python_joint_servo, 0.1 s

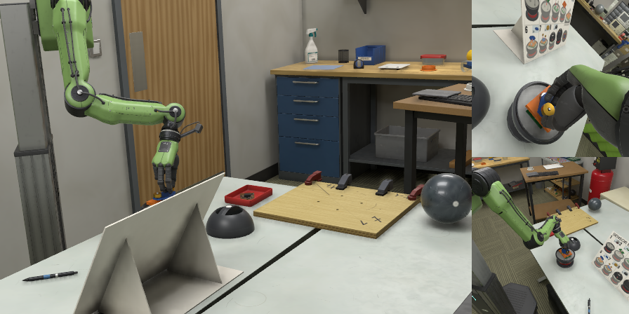R joints -5 31 85 -97 116, 309 -466 884, -1 3 -100, -48 -88 -2, 27, tips 13 25 124, 23 67 125, 6 65 124, -10 41 57. Torso joints 904. Base. Camera 133 -2298 1446, 20 95 -25, 97 -22 -5
arm.servo_j([-0.094, 0.542, 1.484, -1.701, 2.028])
arm.gripper.move(0.027)
arm.move_thumb(0.013, 0.025, 0.124)
arm.move_index(0.023, 0.067, 0.125)
arm.move_middle(0.006, 0.065, 0.124)
arm.move_ring(-0.010, 0.041, 0.057)
torso.move(0.904)
base.move(0.000, 0.000, 0.000)

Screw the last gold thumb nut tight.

arm.servo_j([-0.271, 0.608, 1.628, -1.420, 1.746])
arm.gripper.move(0.032)
arm.move_thumb(0.015, 0.024, 0.125)
arm.move_index(0.023, 0.069, 0.125)
arm.move_middle(0.006, 0.070, 0.125)
arm.move_ring(-0.010, 0.040, 0.063)
